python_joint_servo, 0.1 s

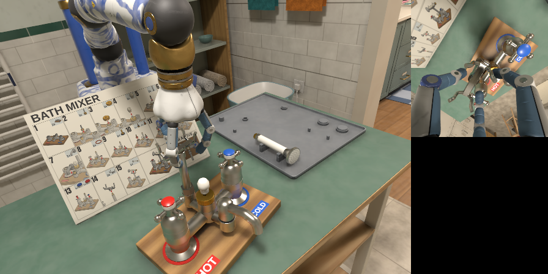R joints 19 61 39 47 -35 87 -3, 656 -58 199, -11 -4 -99, 97 21 -11, 52, tips 0 -35 146, 29 17 147, -29 17 146. Torso joints 593. Base. Camera 1070 -242 498, -74 43 -52, 56 81 -13
arm.servo_j([0.328, 1.066, 0.682, 0.812, -0.617, 1.521, -0.056])
arm.gripper.move(0.052)
arm.move_thumb(0.000, -0.035, 0.146)
arm.move_index(0.029, 0.017, 0.147)
arm.move_middle(-0.029, 0.017, 0.146)
torso.move(0.593)
base.move(0.000, 0.000, 0.000)

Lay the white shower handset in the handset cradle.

arm.servo_j([0.316, 1.066, 0.681, 0.778, -0.614, 1.549, -0.066])
arm.move_index(0.029, 0.016, 0.147)
arm.move_middle(-0.029, 0.016, 0.146)
